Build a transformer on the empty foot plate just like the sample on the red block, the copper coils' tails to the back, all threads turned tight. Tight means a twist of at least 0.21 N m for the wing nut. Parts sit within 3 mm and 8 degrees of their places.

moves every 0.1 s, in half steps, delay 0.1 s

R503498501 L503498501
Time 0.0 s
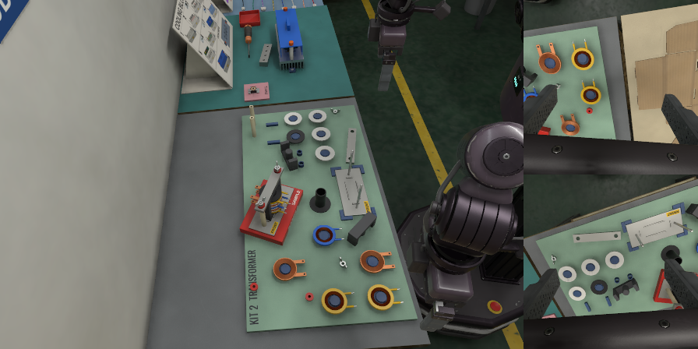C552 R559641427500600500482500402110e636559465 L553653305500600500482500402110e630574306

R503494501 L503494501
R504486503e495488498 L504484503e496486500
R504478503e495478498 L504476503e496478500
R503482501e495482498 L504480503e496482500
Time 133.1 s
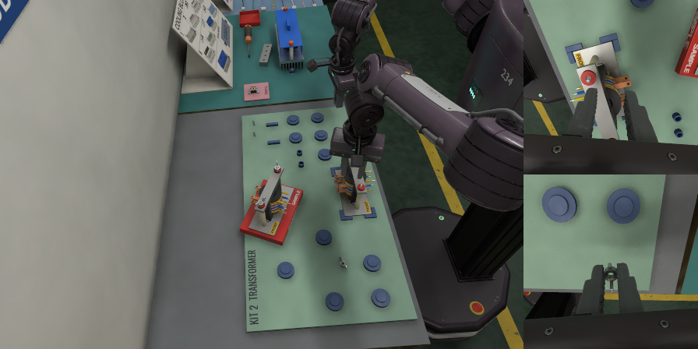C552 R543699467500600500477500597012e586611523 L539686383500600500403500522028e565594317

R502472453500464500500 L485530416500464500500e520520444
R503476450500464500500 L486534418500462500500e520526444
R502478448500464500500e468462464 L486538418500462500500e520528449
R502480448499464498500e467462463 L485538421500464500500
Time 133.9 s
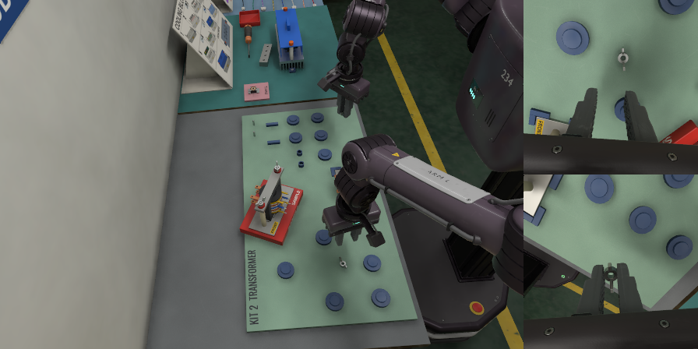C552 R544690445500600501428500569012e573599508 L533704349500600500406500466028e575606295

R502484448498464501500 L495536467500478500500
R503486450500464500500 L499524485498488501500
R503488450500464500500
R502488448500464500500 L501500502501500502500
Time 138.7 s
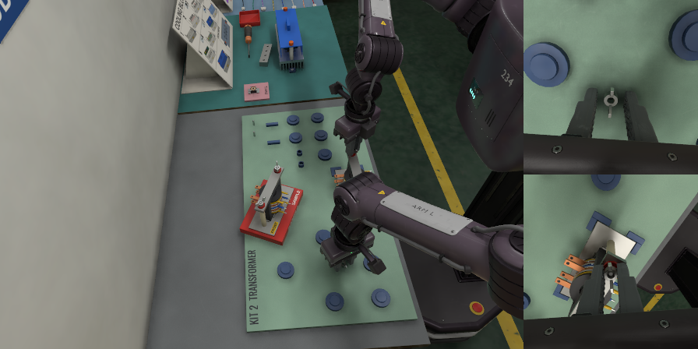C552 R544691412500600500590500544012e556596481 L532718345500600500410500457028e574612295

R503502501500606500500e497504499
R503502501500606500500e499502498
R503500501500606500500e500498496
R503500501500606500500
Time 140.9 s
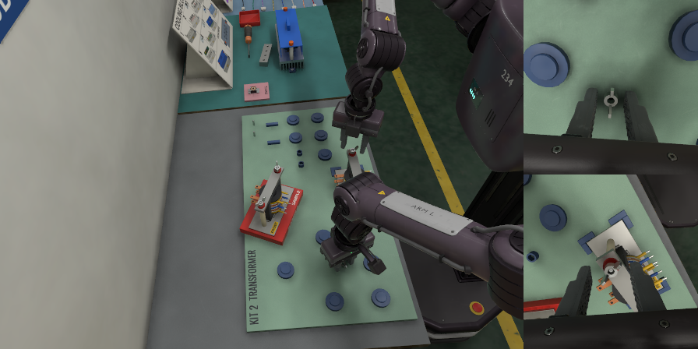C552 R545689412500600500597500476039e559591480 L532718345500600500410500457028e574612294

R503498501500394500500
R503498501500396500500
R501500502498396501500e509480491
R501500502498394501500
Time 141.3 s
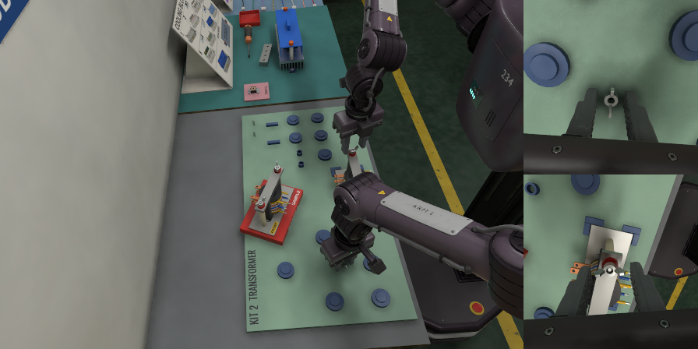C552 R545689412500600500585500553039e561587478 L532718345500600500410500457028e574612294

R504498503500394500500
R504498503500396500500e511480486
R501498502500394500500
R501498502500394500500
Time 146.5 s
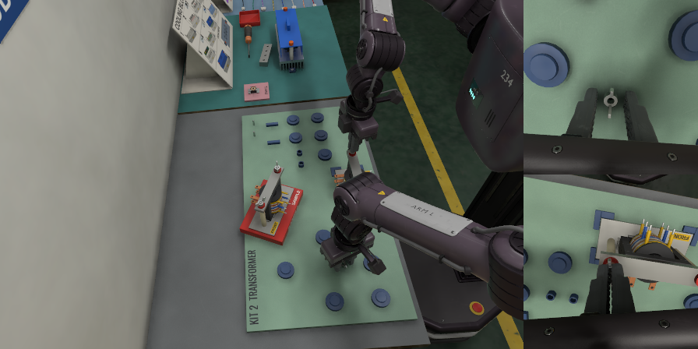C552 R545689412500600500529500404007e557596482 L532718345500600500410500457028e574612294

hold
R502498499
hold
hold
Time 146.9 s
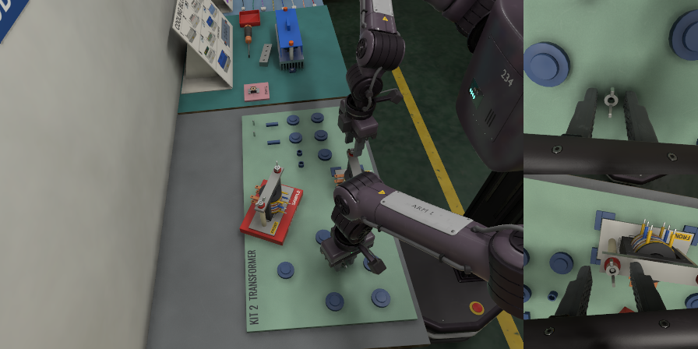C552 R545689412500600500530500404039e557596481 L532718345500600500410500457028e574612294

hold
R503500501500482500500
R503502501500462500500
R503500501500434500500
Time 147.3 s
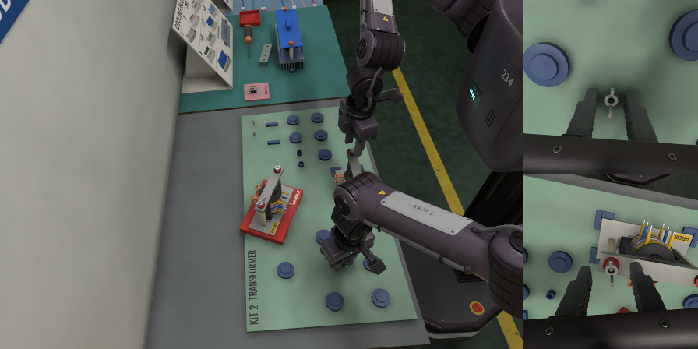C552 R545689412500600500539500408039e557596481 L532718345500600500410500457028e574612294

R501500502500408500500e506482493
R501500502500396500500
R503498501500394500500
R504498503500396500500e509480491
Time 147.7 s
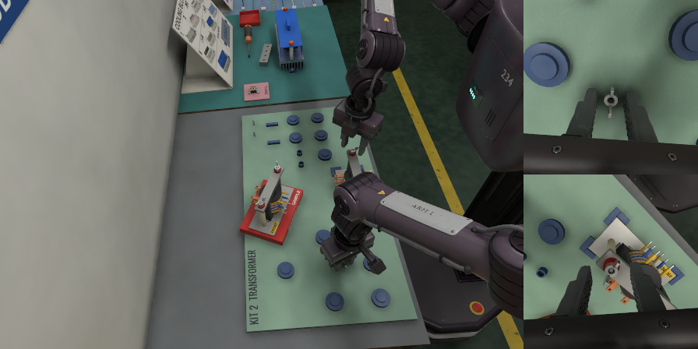C552 R545689412500600500589500454039e558592480 L532718345500600500410500457028e574612294

R501498502500394500500
R501498502500394500500
R503498501500396500500e508480489
R503500501500394500500
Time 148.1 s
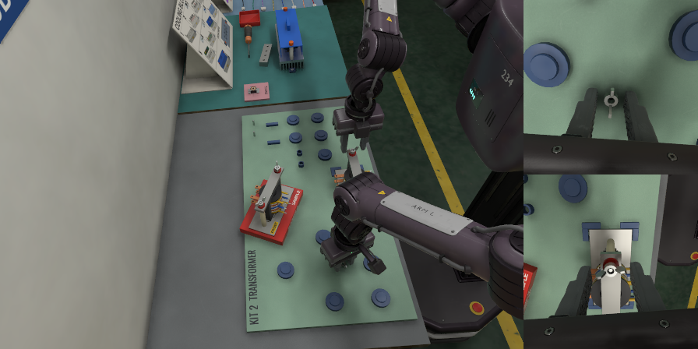C552 R545689412500600500595500532039e561587478 L532718345500600500410500457028e574612294

R503500501500394500500e510478489
R503498501499394498500
R504498503500394500500e512478488
R502500504498396501500
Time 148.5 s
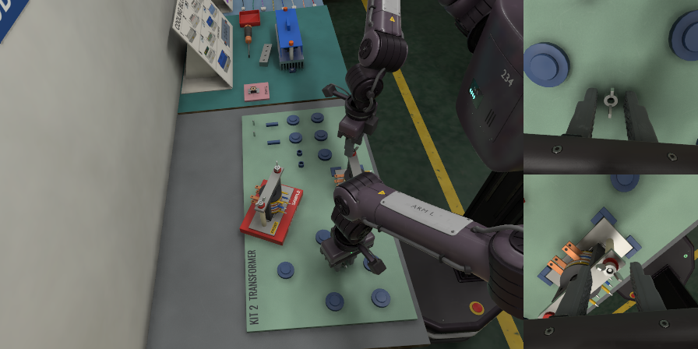C552 R545689412500600500541499591039e563582475 L532718345500600500410500457028e574612294

R501498502498396501500
R501498502500394500500e513478481
R503498501500394500500
R503498501500394500500
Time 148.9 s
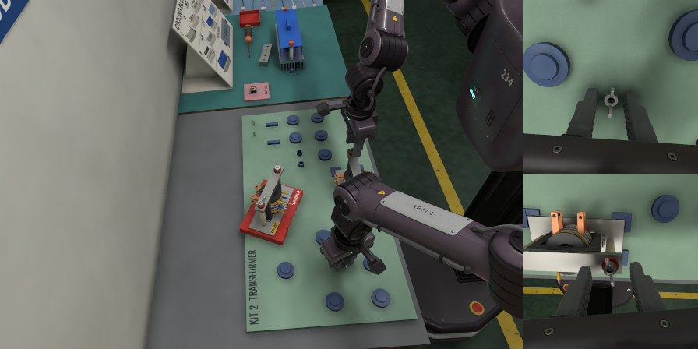C552 R545689412500600500463500593039e566578473 L532718345500600500410500457028e574612294

R503500501500394500500e513480481
R501500502500396500500
R501498502500396500500e503494492
R503498501499394498500
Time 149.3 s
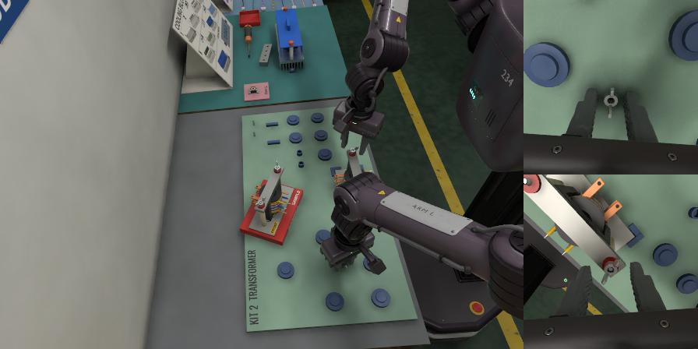C552 R545689412500600501407500537039e569574469 L532718345500600500410500457028e574612294

R503498501499394498500e501500497
R501498502500394500500e499502498
R501500502498394501500e496504502
R501500502498394501500e497502499
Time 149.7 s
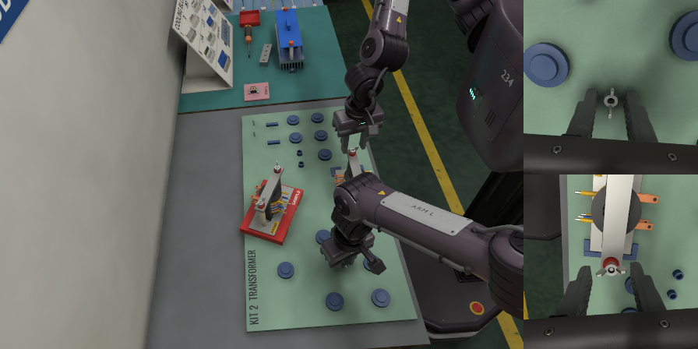C552 R545689412500600500409500458039e569574469 L532718345500600500410500457028e574612294

R504500503500396500461
R504498503500396500500
R503498501500402500500
R503498501500440500500
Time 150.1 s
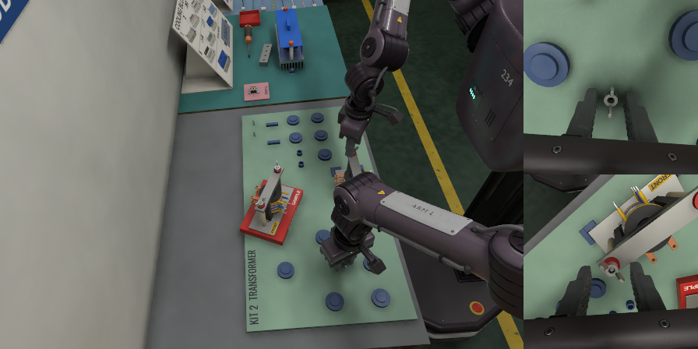C552 R545689412500600500467500406039e572571467 L532718345500600500410500457028e574612294

R501500502500486500500
R501500502500542500500
R501498502500588500500
R504498503500606500500e484520517
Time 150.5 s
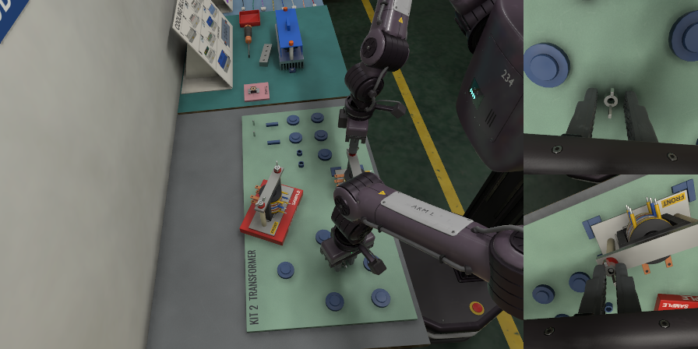C552 R545689412500600500461500408003e570573468 L532718344500600500410500457028e574612294

R504498503500608500500
R504498503500608500500
R504498503500608500500
R504498503500608500500e484520512
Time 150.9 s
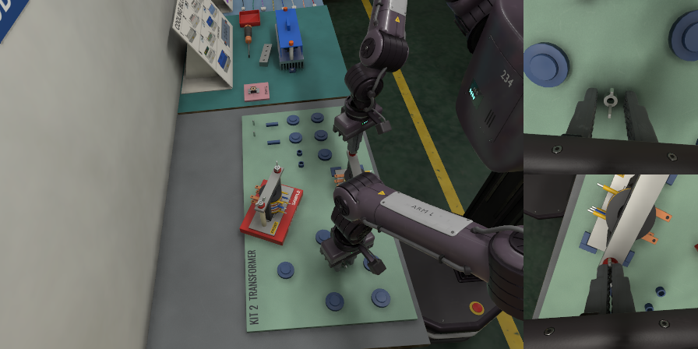C552 R545689412500600500406500466002e566578473 L532718345500600500410500457028e574612294

R504498503500608500500
R504498503500608500500
R504498503500608500500
R504498503500608500500e486522509
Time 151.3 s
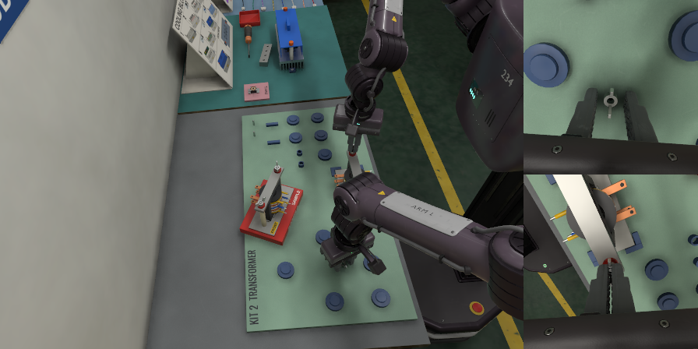C552 R545689412500600500411500546002e563583476 L532718344500600500410500457028e574612294

R504498503500608500500
R504498503500608500500
R504498503500608500500e488522508
R504498503500608500500
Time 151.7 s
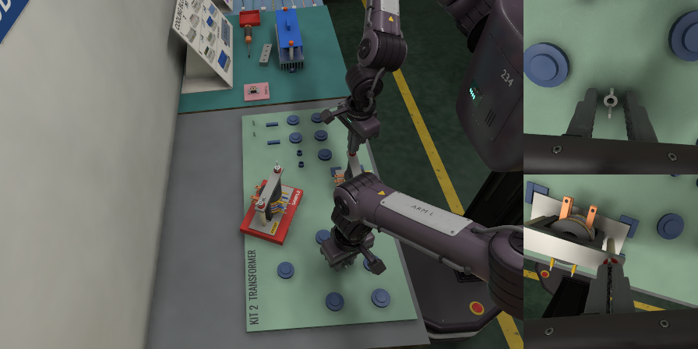C552 R545689412500600500474500597002e561587478 L532718345500600500410500457028e574612294

R504498503500608500500
R504498503500608500500e491520504
R504498503500608500500
R504498503500608500500
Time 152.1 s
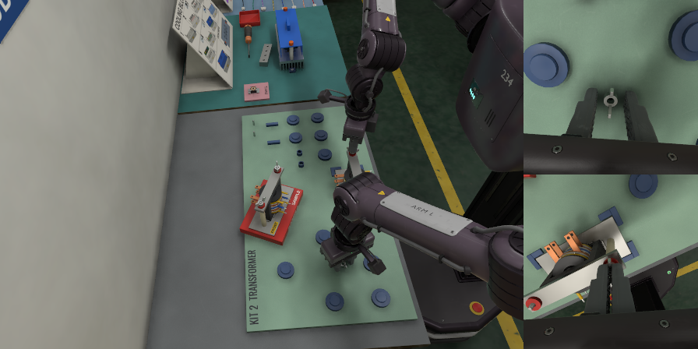C552 R545689412500600500554500584002e559592480 L532718345500600500410500457028e574612294

R504498503500608500500e491518504
R504498503500608500500
R504498503500608500500e497506499
R504498503500608500500e502496495
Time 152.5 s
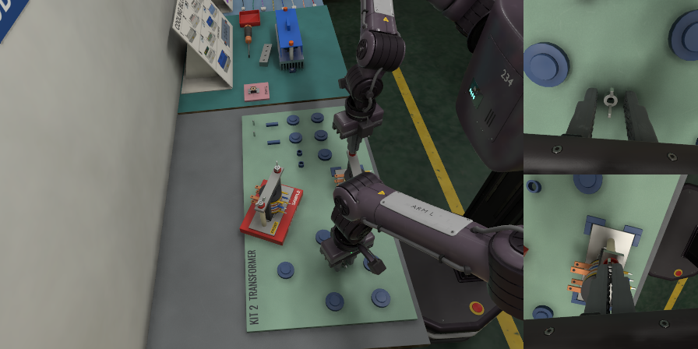C552 R545689412500600500598500518002e557595481 L532718345500600500410500457028e574612294

R504498503500608500500
R504498503500608500500e498500496
R504496503499608498500e502492495
R504496503500608500500
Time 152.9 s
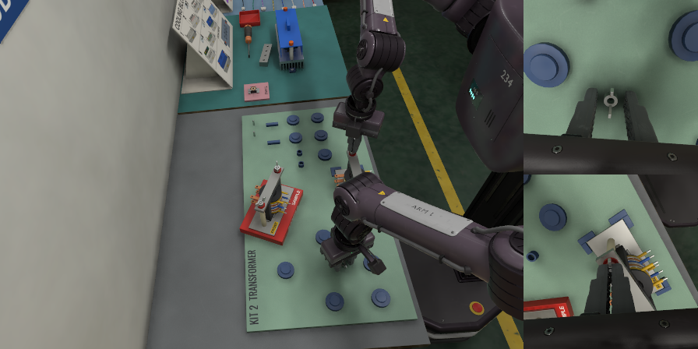C552 R545689412500600500580500440002e557595481 L532718345500600500410500457028e574612294

R504496503500602500537e495514503
R504496503500562500500
R504496503500522500500
hold
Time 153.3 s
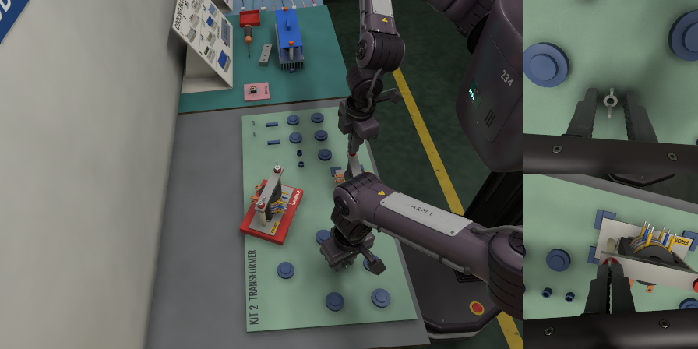C552 R545689412500600500533500405002e557597481 L532718345500600500410500457028e574612294

hold
R501498502
R500500500
hold
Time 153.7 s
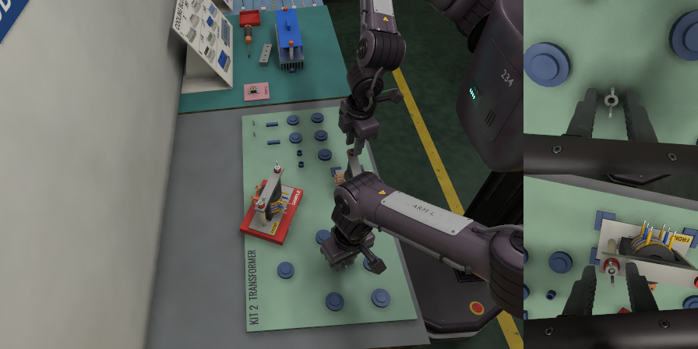C552 R545689412500600500532500405039e557596481 L532718345500600500410500457028e574612294

hold
hold
R504500503500482500500
R504500503500462500500
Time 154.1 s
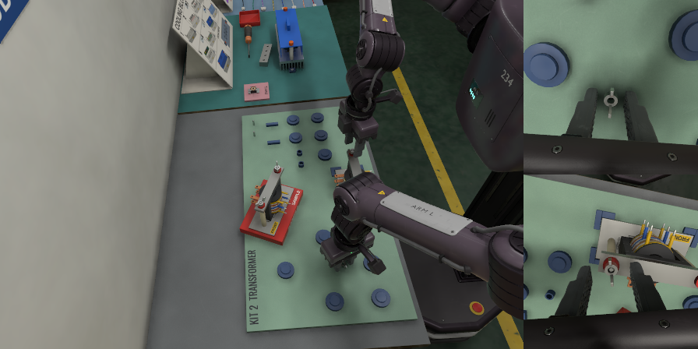C552 R545689412500600500534500406039e557596481 L532718345500600500410500457028e574612294

R503500501500434500500
R503500501500408500500e506482493
R501498502500396500500
R501498502500394500500
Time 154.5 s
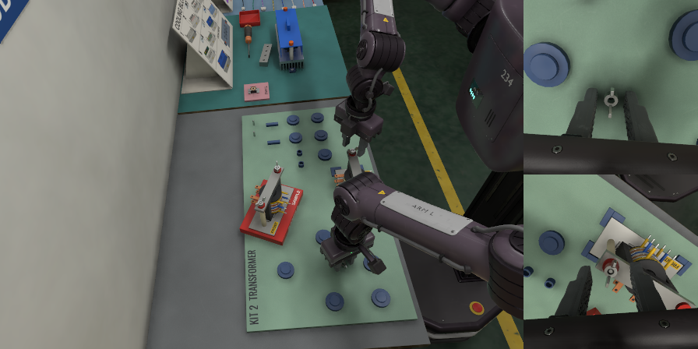C552 R545689412500600500579500439039e558593480 L532718345500600500410500457028e574612294

R503500501500394500500e507480492
R503498501500396500500
R503498501500396500500e509480491
R503500501500394500500
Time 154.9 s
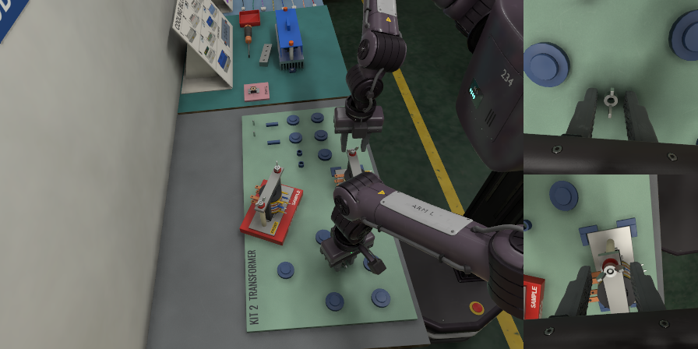C552 R545689412500600500599500515039e560589479 L532718345500600500410500457028e574612294

R502498504500394500500e510480489
R501498502499394498500
R503498501500394500500e510478489
R503500501500396500500
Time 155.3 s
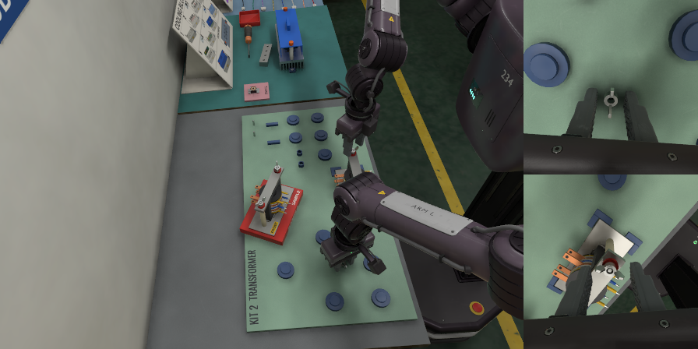C552 R545689412500600500557500582039e562584476 L532718345500600500410500457028e574612294

R503498501500396500500e511480486
R501498502498394501500
R501500502498394501500e513478485
R501498502500394500500
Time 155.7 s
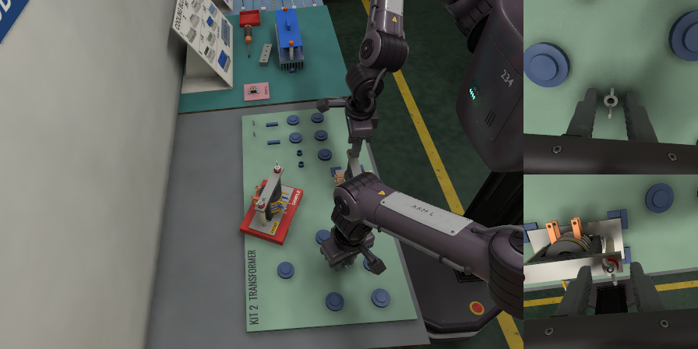C552 R545689412500600500480500598039e565579473 L532718345500600500410500457028e574612294

R503498501500396500500
R503500501499396498500e514482482
R501498502500394500500
R503498501500394500500e506490490
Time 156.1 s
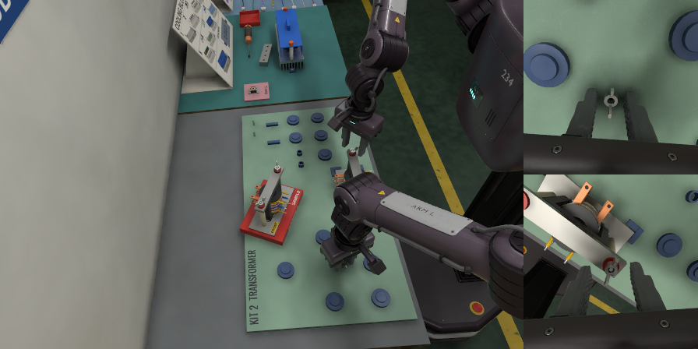C552 R545689412500600500415500553039e569574469 L532718345500600500410500457028e574613294

R504498503500394500500
R502500504500396500500e496502502
R501500502499394498500
R501500502499394498500e495506503
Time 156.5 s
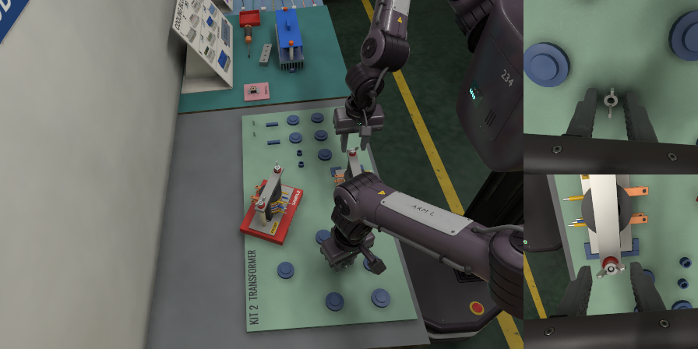C552 R545689412500600500403500476039e569574469 L532718345500600500410500457028e574612294

R503498501498394501500e496504502
R503498501500394500461
R501498502500394500500
R503498501500402500500
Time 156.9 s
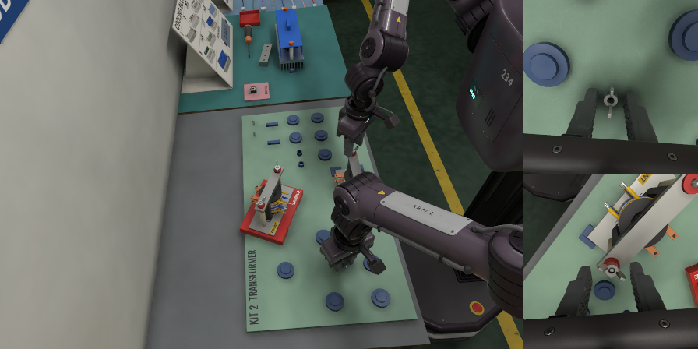C552 R545689412500600500451500413039e571572467 L532718345500600500410500457028e574612294

R503498501500440500500
R503500501500488500500
R501500502500544500500
R502498504500588500500
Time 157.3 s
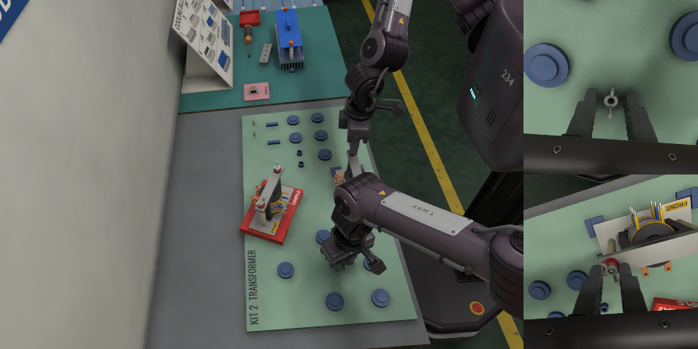C552 R545689412500600500479500402004e571572467 L532718345500600500410500457028e574612294

R502498504500606500500
R502498504500608500500e484522518
R502498504501608502500
R502498504501610502500
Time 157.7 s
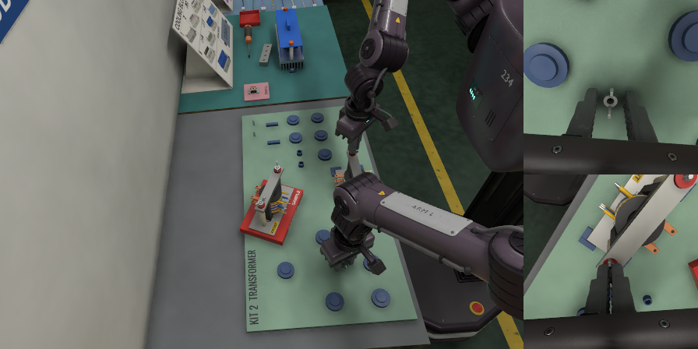C552 R545689412500600500416500446002e567576471 L532718345500600500410500457028e574613294

R502498504500610500500
R503498505500608500500e484520512
R503498505500608500500
R504498505501608502500
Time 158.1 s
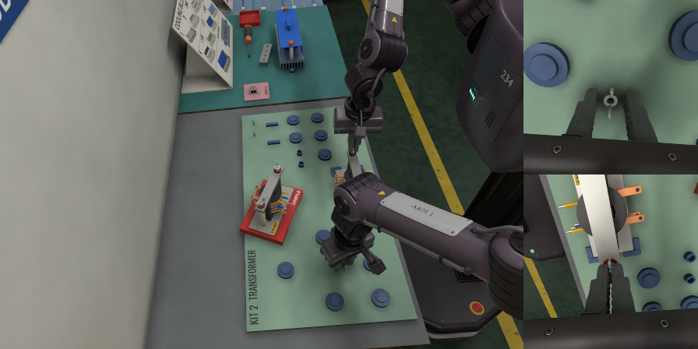C552 R545689412500600500403500526002e564581475 L532718344500600500410500457028e574612294

R504498505500608500500
R504498505500608500500e489522510
R504498503500608500500
R504498503500610500500
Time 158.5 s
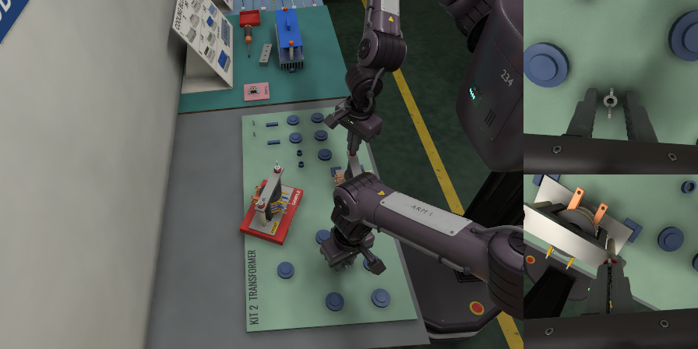C552 R545689412500600500454500589002e561586478 L532718345500600500410500457028e574612294

R504498503500610500500e489520505
R504498503500608500500
R504498503500608500500
R504498503500608500500e489522505
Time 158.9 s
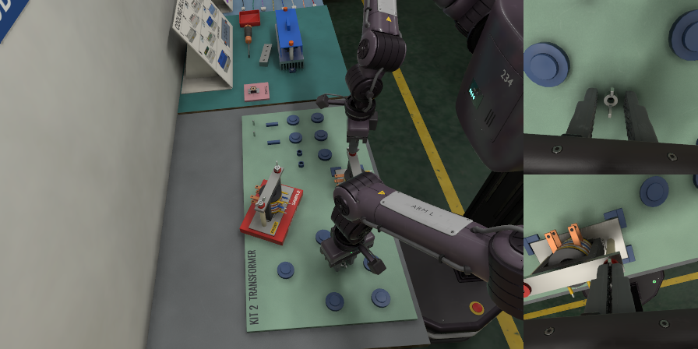C552 R545689412500600500535500594002e559591480 L532718345500600500410500457028e574612294

R504498503500608500500
R504498503500608500500
R503498501500608500500e492516502
R503498501500608500500e500496496
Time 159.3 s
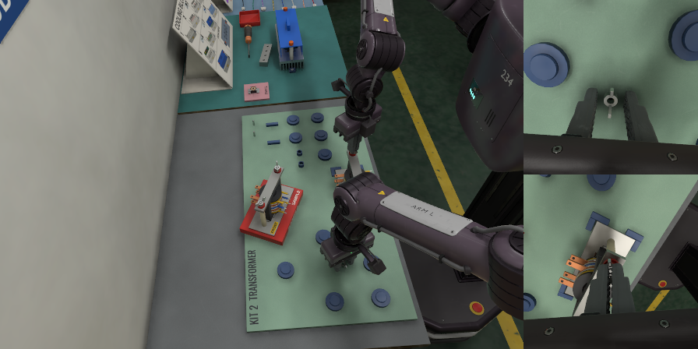C552 R545689412500600500593500538002e557595481 L532718345500600500410500457028e574612294

R503498501500610500500e502494495
R503498501500610500500
R503498501500608500500e499500498
R503498501500608500500e501494497
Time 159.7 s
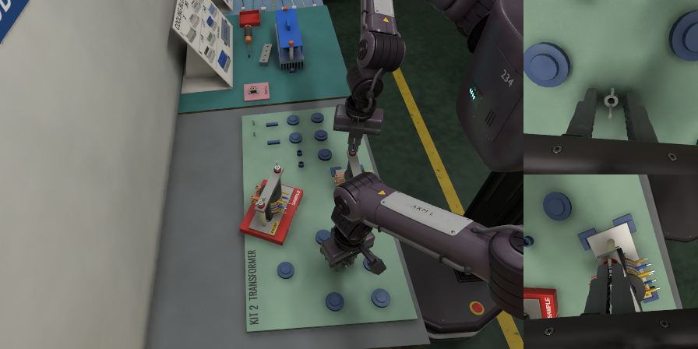C552 R545690412500600500590500457002e557595481 L532718345500600500410500457028e574612294

R503498501500608500500
R501498502500600500500e494516505
R501498502500562500500
R501498502500522500500
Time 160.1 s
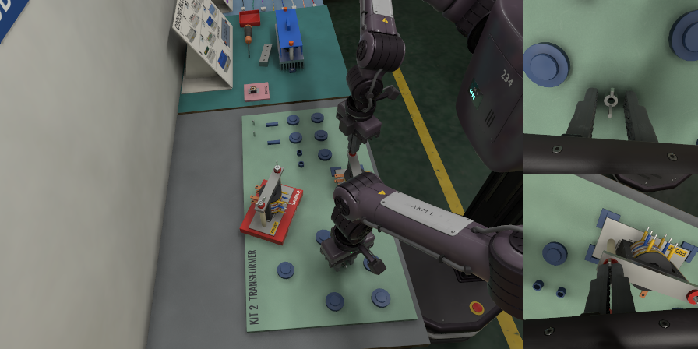C552 R545690412500600500536500407002e557597481 L532718345500600500410500457028e574613294

hold
hold
R501498502500500500514 L501498502500500500479
hold
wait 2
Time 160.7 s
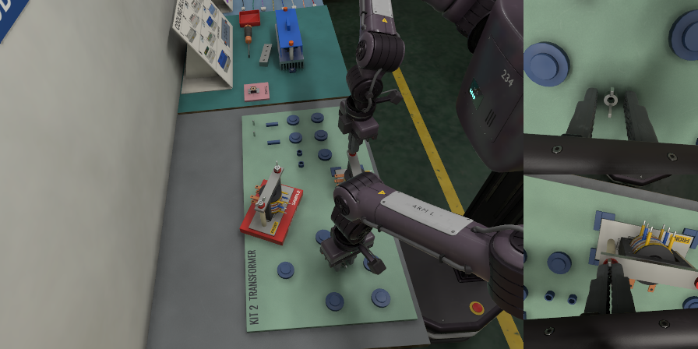C552 R545690412500600500532500405007e557597481 L532718345500600500410500457026e574612294

hold
hold
hold
hold
R504490503 L503490501
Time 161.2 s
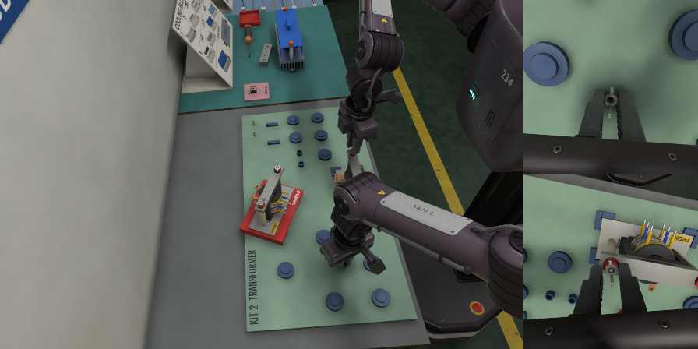C552 R545689412500600500532500405016e557597481 L532718345500600500410500457013e574612294

R502478504 L503478501
R494466516e517476512 L506458508
R481460535e529462524 L510438522
R468466555e530472537 L514430540
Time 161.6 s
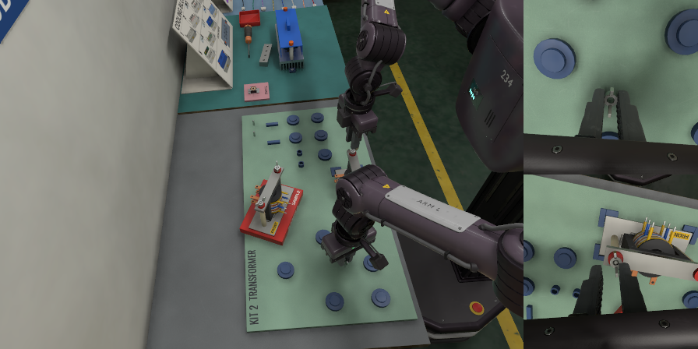C552 R542683416500600500532500405016e560592485 L533709346500600501410500457013e575609294

R458482571e527494547 L523432558
R454498581e522508547 L526438570
R452508582e520510543 L529446575
R452512580e517512536 L530450577e476464549
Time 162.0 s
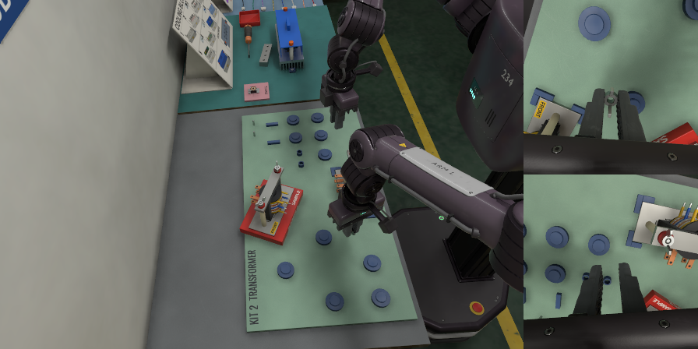C552 R532682432500600500532500405016e566592495 L538696361500600500410500457013e572602300

R453516579e513514532 L530454579e480456556
R456518576e510516526 L532458578e480462556
R458520571e508516521 L530464574e481476553
R467516557e504512514 L525472559e485484547
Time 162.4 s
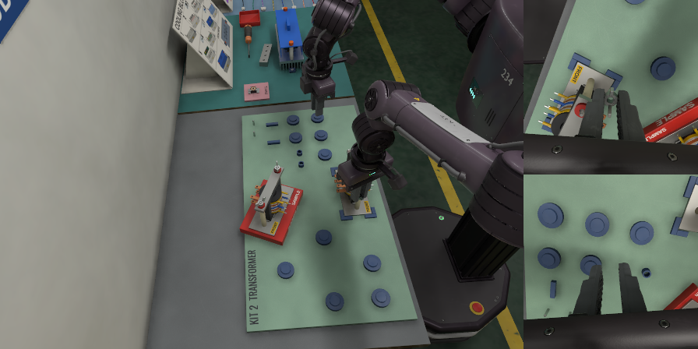C552 R521686449500600500532500405016e569595502 L544687378500600500410500457013e568594312

R479510536 L516482539e491484533
R489504519 L510490522e498484523
R494502507 L506496508e502486514
L505498502e503490507
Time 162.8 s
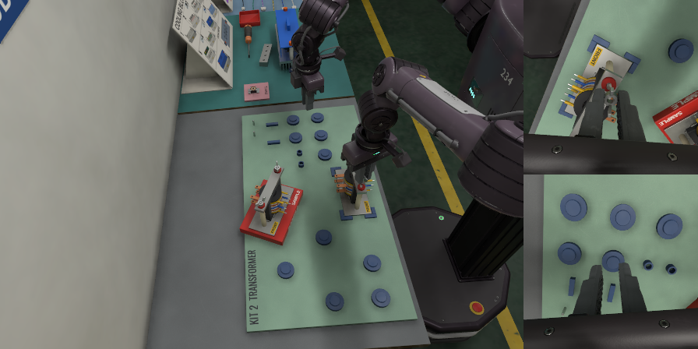C552 R518688455500600500532500405016e570596503 L546684384500600500410500457013e568590317

L504498498500498500500
R502498499 L502498499
hold
hold
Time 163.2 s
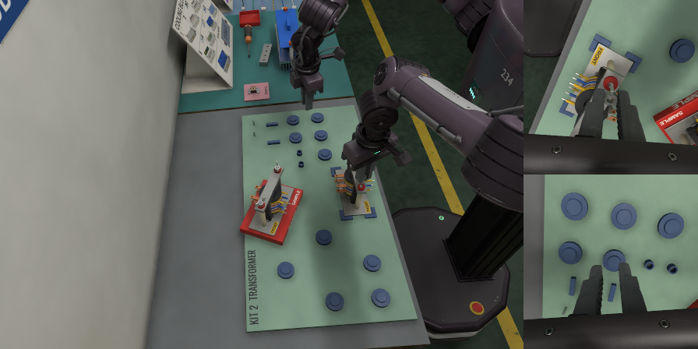C552 R518688455500600500532500405016e570596503 L546684384500600500410500456013e568589317

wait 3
R503498496 L503500496
L502500495
R503498496
hold
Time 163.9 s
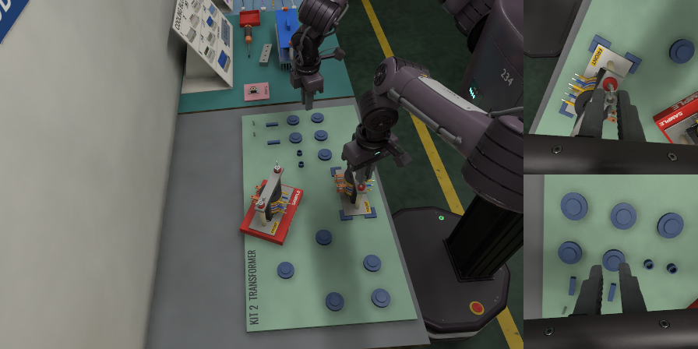C552 R518688455500600500532500405016e570596503 L546684384500600500410500456013e568589317

hold
L503512501
L503526501
L503528501
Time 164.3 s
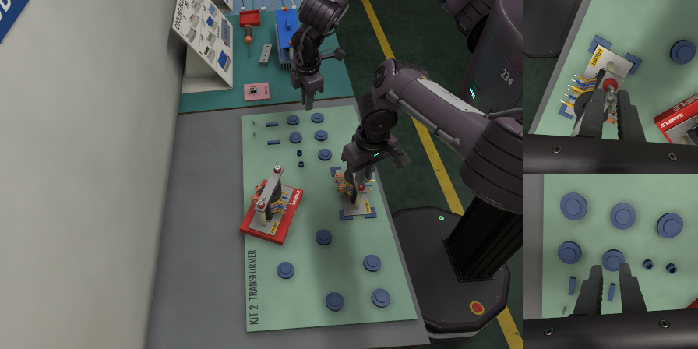C552 R518688455500600500532500405016e570596503 L546687384500600500410500456013e567591318

L504520500
L504514498
L504512498
L502508499
